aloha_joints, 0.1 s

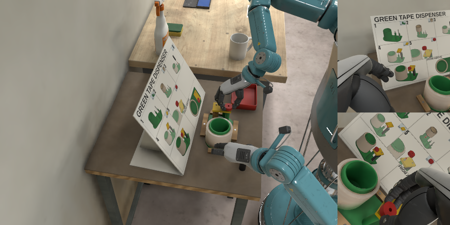R joints 113 27 -117 124 53 -75 110, 457 -94 106, 0 0 -100, 100 -7 0, 20, tips 15 29 124, 25 64 126, 6 64 125. L joints 35 38 -11 119 68 -81 40, 474 163 177, -12 -61 -78, -98 20 0, 96, tips 15 12 123, 21 -106 124, 4 -106 125. Torso joints 311. Base. Camera 653 777 989, 2 -69 -72, -100 0 -3
[0.616, 0.657, -0.190, 2.079, 1.185, -1.415, 0.703, 1.00, 0.015, 0.012, 0.123, 0.021, -0.106, 0.124, 0.004, -0.106, 0.125, 1.968, 0.479, -2.043, 2.161, 0.926, -1.313, 1.916, 0.21, 0.015, 0.029, 0.124, 0.025, 0.064, 0.126, 0.006, 0.064, 0.125, 0.311, 0.000, 0.000, 0.000]

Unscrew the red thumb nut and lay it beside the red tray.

[0.615, 0.657, -0.190, 2.079, 1.185, -1.415, 0.703, 1.00, 0.015, 0.012, 0.123, 0.021, -0.105, 0.124, 0.004, -0.106, 0.125, 2.014, 0.632, -2.120, 2.174, 0.876, -0.913, 1.428, 0.05, 0.018, 0.050, 0.117, 0.022, 0.052, 0.122, 0.006, 0.057, 0.122, 0.311, 0.000, 0.000, 0.000]
